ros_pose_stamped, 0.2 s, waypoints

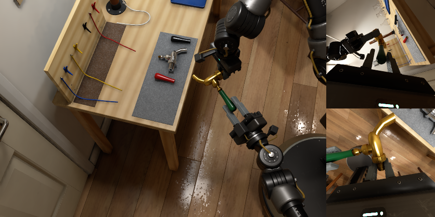R 324 -460 162, 1 3 -100, 0 -100 -3, 20. L 368 -349 165, -1 -100 -1, 62 1 -79, 34. Camera 711 5 1231, -13 -39 -91, -87 48 -8
right_pose: {position: {x: 0.3240, y: -0.4601, z: 0.1623}, orientation: {x: -1.000, y: 0.002, z: -0.003, w: 0.015}}
right_gripper: {position: 0.0202}
left_pose: {position: {x: 0.3681, y: -0.3493, z: 0.1654}, orientation: {x: 0.234, y: 0.672, z: -0.665, w: 0.226}}
left_gripper: {position: 0.0335}

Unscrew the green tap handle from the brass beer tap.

right_pose: {position: {x: 0.3239, y: -0.4598, z: 0.1633}, orientation: {x: -1.000, y: 0.005, z: -0.002, w: 0.015}}
right_gripper: {position: 0.0000}
left_pose: {position: {x: 0.3680, y: -0.3490, z: 0.1657}, orientation: {x: 0.516, y: 0.488, z: -0.486, w: 0.509}}
